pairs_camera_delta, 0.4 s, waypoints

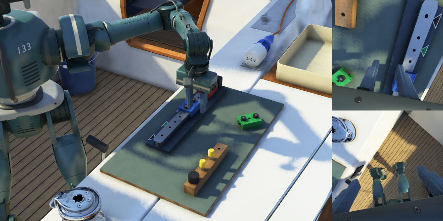R -445 -21 1090, 3 81 59, -96 19 -22, 110. L 90 -14 1455, 3 81 58, -85 -29 44, 33. Base. Camera 956, -3 -81 -59

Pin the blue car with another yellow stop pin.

R: position x=+0 y=+0 z=+0 | L: position x=+34 y=+106 z=-125 rotation rx=+0.5 ry=-0.1 rz=-0.1 | base forward=+0 left=+0 turn_left=+0.0
